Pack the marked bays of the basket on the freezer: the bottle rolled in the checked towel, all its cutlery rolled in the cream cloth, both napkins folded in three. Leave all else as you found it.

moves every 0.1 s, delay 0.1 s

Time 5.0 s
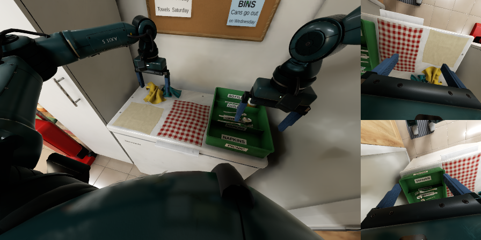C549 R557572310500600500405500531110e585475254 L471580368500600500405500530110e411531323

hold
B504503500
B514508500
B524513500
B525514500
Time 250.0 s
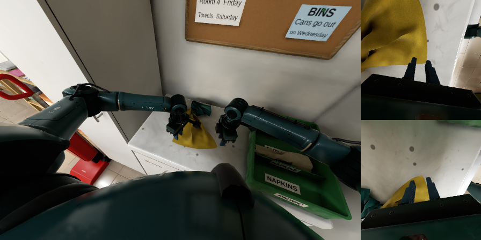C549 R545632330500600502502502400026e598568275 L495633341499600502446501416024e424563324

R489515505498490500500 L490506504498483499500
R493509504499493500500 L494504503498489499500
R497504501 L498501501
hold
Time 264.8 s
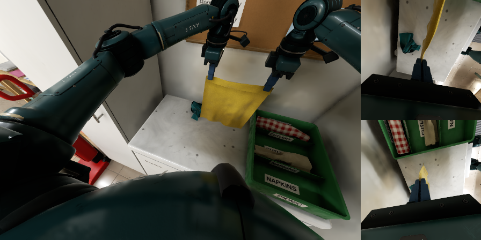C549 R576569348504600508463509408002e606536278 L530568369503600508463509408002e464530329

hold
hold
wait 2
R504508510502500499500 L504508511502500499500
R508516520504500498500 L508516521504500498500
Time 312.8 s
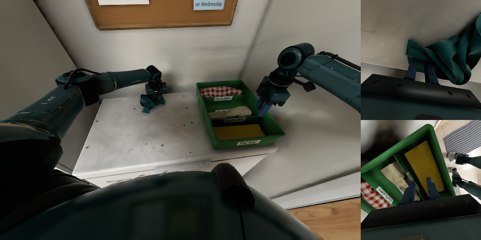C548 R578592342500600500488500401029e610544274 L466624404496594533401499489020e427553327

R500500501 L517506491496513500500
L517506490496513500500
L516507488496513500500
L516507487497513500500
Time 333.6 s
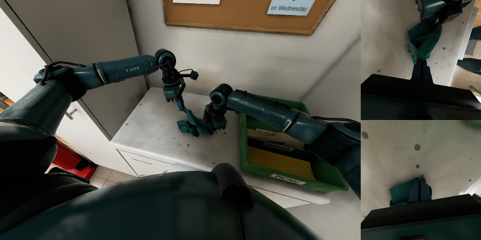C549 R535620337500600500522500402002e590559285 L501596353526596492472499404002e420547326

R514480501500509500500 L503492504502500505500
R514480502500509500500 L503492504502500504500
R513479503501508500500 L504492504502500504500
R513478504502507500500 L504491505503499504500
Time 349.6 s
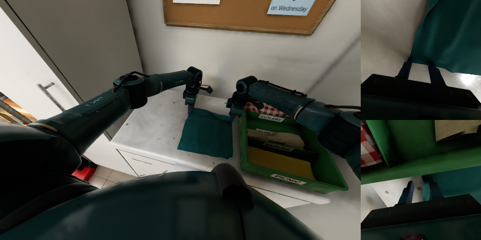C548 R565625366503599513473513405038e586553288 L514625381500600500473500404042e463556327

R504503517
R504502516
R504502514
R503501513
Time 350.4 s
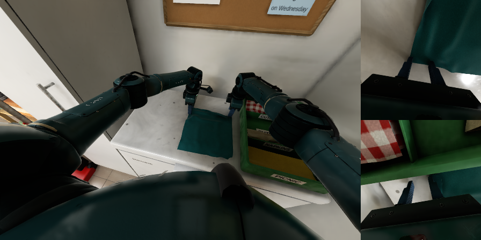C549 R568625375503599513473514405038e562554294 L514625381500600500473500404042e463556327

hold
hold
R500491500499500500500e510496500 L500494500500500500497
R500483500 L500486500
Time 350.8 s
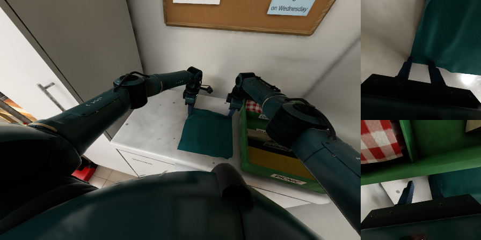C549 R567624375503599513473513405038e564553294 L514625380500600500473500404041e463556328

R501480499498500500500 L500482500
R500484498 L500484500500500499500
R498489497498500501500 L499489499
R498494494497500501500 L498493496
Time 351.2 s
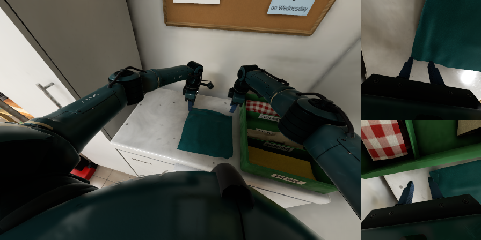C549 R568618374503599510473511404038e569550294 L514618380501600500473500404039e460553329

R496496488497500501500 L498496490
R494497482 L496497487
R494498475498500500500 L496497482
R490498467497500501500e540498485 L495497475
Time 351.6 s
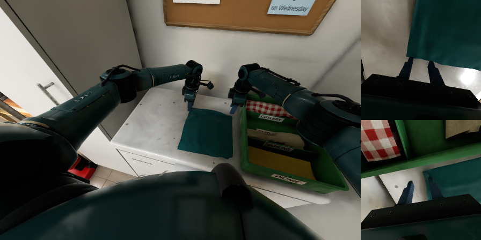C549 R565616367502600507473507404038e582550290 L512617375500600500473500404039e453552330

R487498461496500501500e537496484 L492498470
R486498457496500501500e533497484 L491498468
R487499457497500501500e530499483 L492499468
R489500462497500501500 L493499470
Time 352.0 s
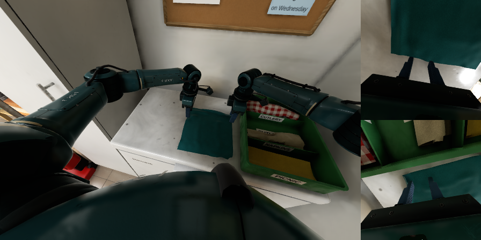C549 R560616350501600502473503404038e597549283 L509616362501600501473501404039e442552330

R490501466 L494501472
R490503469 L494502474
R492505470 L494503473
R493507471 L493504474
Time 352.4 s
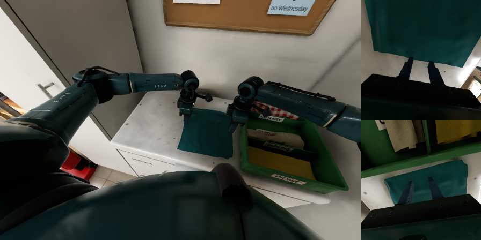C549 R556617334501600501473501404038e604550278 L506617349501600501473501404039e435553329

R493508472 L494505474
R493509473e510501491 L494506474
R494508477 L495506477
R497504488 L497503487
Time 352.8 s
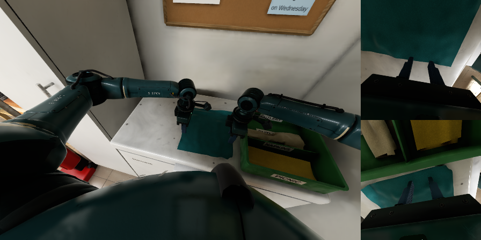C549 R553620325501600500473500404038e608551274 L504619340500600500473501404039e431554328

hold
hold
R500500500
R500501500 L500501501
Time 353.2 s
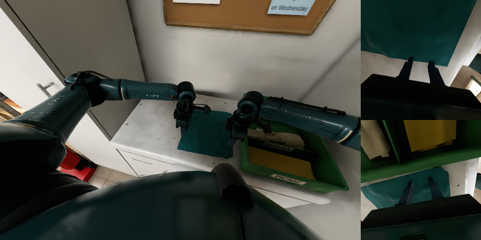C549 R553620324501600500473500404038e608551274 L504619339500600500473500404039e430554328

R502505503500499501500 L501505502
R504509505 L502509502500499500500
R504511505500499500500 L503510502
R504511505500499500500 L503510502
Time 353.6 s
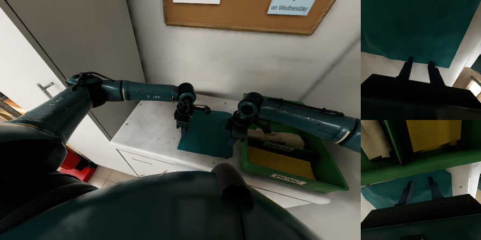C549 R554623325500600500474500403038e608553274 L505622340500600500474500403039e431556328

R503510505 L502509502500499500500
R503508504500499500500 L502508502
R502504502
R501502501
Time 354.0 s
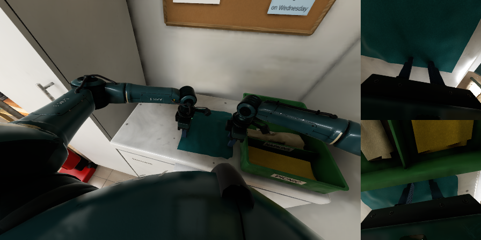C549 R555626327500600500476500403038e607554274 L505625341500600500475500403039e433557328

hold
R500500500
R500500500 L500501500
R500502500 L500502500
R500503500 L500504500
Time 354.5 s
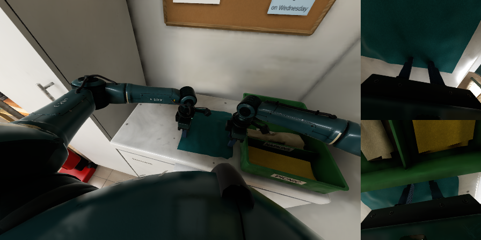C549 R555627327500600500475500403038e607554274 L505625341500600500475500403039e433557328

R500504500 L500504500
R500504500 L500505500499500500497
R500505500
hold
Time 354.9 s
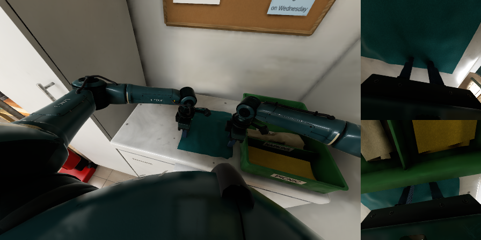C548 R556628328500600500475500403038e607555275 L506626342500600500475500403036e433558328

hold
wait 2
R500505500500500500495 L499504500499500501497
R501505501 L500504501
R501504502500500500490 L500504502499500500495
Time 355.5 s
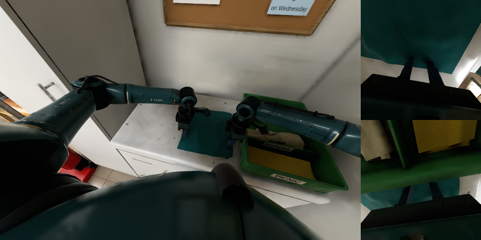C548 R555627328500600500475499403033e607555275 L506626342500600500475500403033e433558328

R501504503 L500504502
R501504503500500500496 L500504502500500500495
R501504504 L501504503
R502504503500500500495 L500504503499500500495
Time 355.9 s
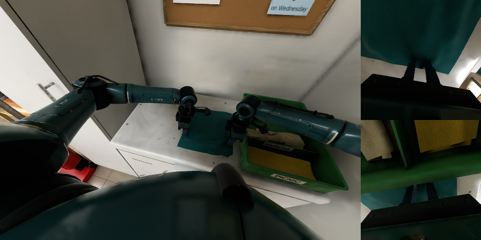C548 R556627329499600499475499403024e606555275 L506626343500600501475501403024e434558328

R501504503 L500504503
R501504503500500500495 L500504503500500501495
R501504503 L500505503500500501500
R502504503500500500495 L500504503500500500496
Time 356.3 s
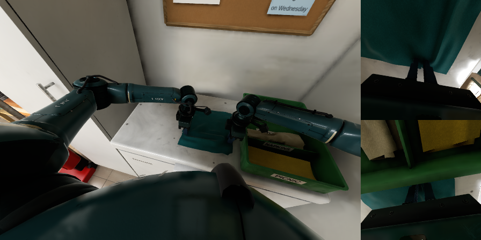C548 R556627330499600500475499403014e606555275 L506626344500600500475500403014e434558328

R502504503 L500504504
R501504503500500500495 L500505504499500500495
R501504503500500500495 L500504504499500501495
R501504503 L500504503
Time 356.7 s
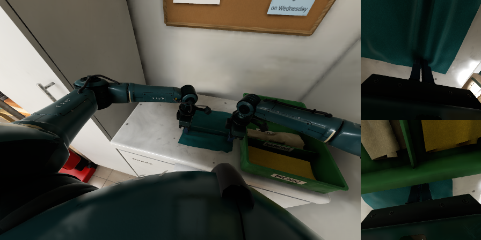C548 R556627331499600500475500403002e605555276 L507626345500600500475500403003e435558328

L499505502
hold
L499504501
L499504501500500500500
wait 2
R501492501500500499500 L499492502
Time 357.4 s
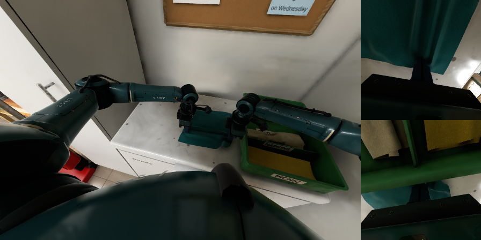C548 R556627332499600500476500403002e605555276 L507626345500600500475500403002e435558328

R501479501 L499479502
R501469502 L500470503
R501468501 L500469502500499500500
R501469502 L500469502
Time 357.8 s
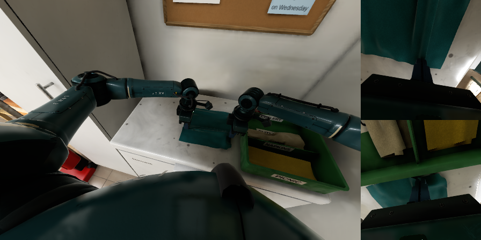C548 R557617332500600500475500403002e606550276 L507615346500600500475500403002e434553329

R501469502500500499500 L501470503
R501469502 L501470503501500500500
R501470502501500499500e501481502 L501470503
R502470503e502483500 L502470503502500500500
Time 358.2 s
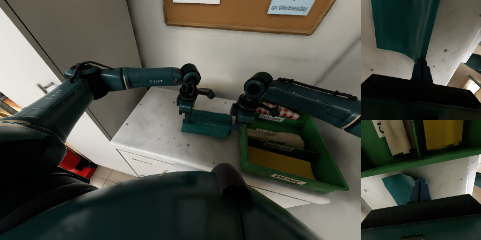C549 R557604333501600501476501403002e607544276 L507602347500600501475501403002e434547330

R503469503502500500500e502484500 L503470503502500500500
R504469503502501500500 L504470503502500500500
R505470503503500499500 L505470504502500500500
R506469503 L506469504502500499500
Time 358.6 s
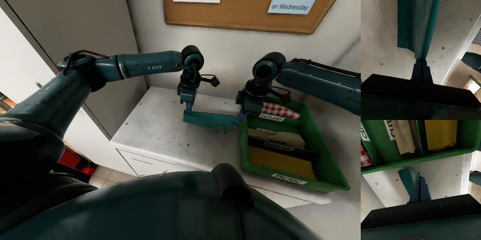C549 R558592334501600503475503403002e608536276 L508590348501600503475503403002e435540331

R506470502502500499500 L506470503503500499500
R506470502502500499500 L506470502e505481500
R506471501503500499500 L506471502502500500500
R507470502 L507471502503500500500
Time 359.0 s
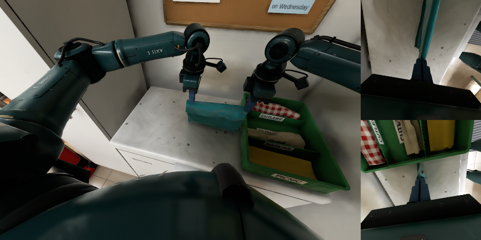C549 R561580335503600507476507403002e609531274 L511578349502600507476507403002e437534331

R508471501502500500500 L508471502503500500500
R508470501503500499500 L509470502503500499500
R509471500503500499500 L509470501503500499500
R509470500503500499500 L509470500
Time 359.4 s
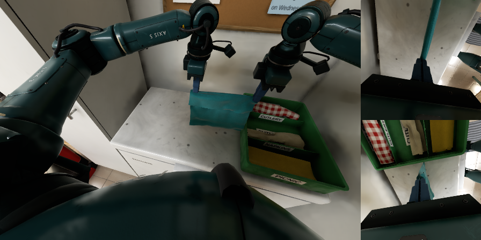C549 R564568336503599511476512404002e610526272 L514566350503599511476511404002e441528331

R510472500 L509473500502500500500
R506482500 L506483500502500500500
hold
R500500500
